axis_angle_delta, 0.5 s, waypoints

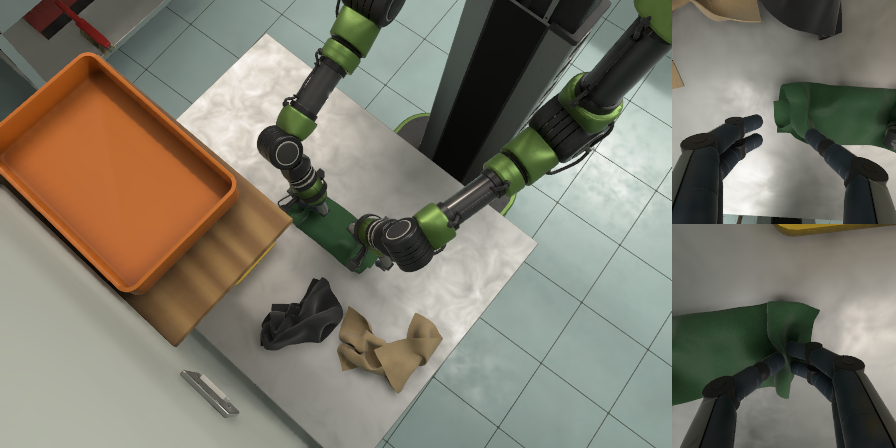R 446 -126 840, 0 -2 -100, 0 -100 2, 2, tips 0 -7 141, 12 10 144, -12 12 145. L 448 58 898, 0 0 -100, 0 -100 0, 46, tips 0 32 146, 12 -31 147, -12 -31 147. Base. Camera 729 210 2141, -21 -19 -96, -66 75 0

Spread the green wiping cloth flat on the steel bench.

right position: -0.1 0.2 1.6; rotation: -0.49 -0.87 -0.02 0.5; gripper: 0.0; thumb: 0.0 1.6 -0.8; index: 0.0 -1.3 -0.5; middle: 0.0 -1.5 -0.6
left position: -1.3 1.5 1.0; rotation: -0.47 -0.52 -0.71 9.6; gripper: 3.7; thumb: 0.0 -0.6 -0.1; index: 0.0 0.4 -0.1; middle: 0.0 0.4 0.0
base: 0.0 0.0 0.0
